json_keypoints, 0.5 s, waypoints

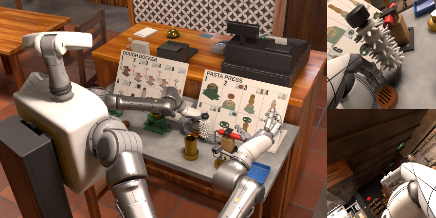R 452 -436 447, 79 62 2, 55 -72 43, 104, tips 9 -10 133, 25 112 135, 7 113 135, -11 113 131. L 702 24 24, 1 -2 -100, -71 70 -2, 59, tips 12 -13 134, 26 -88 135, 7 -89 135, -11 -43 71. Base. Camera -427 -936 1174, 58 59 -56, 69 -72 -6
{"right": {"points": [357.3, -510.2, 445.2, 417.7, -392.0, 420.7, 485.8, -480.4, 474.1], "thumb": [8.8, -10.0, 133.1], "index": [24.9, 112.3, 134.9], "middle": [6.5, 112.7, 135.3], "ring": [-11.4, 113.1, 131.3]}, "left": {"points": [700.8, 26.1, 143.8, 674.0, 51.7, 23.0, 730.6, -3.7, 24.7], "thumb": [12.5, -13.1, 133.9], "index": [25.8, -88.5, 135.3], "middle": [6.8, -88.6, 135.3], "ring": [-10.7, -43.4, 71.0]}, "base": [0.0, 0.0, 0.000]}

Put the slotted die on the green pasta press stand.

{"right": {"points": [357.5, -510.2, 445.1, 417.9, -392.0, 420.6, 485.9, -480.4, 474.1], "index": [24.9, 112.2, 134.9], "ring": [-11.4, 113.0, 131.4]}, "left": {"points": [701.0, 25.7, 134.4, 676.1, 49.5, 13.6, 729.3, -2.4, 15.3], "thumb": [13.4, -17.9, 133.8], "index": [25.8, -84.5, 135.3], "middle": [6.8, -84.6, 135.3], "ring": [-10.8, -43.3, 71.1]}}
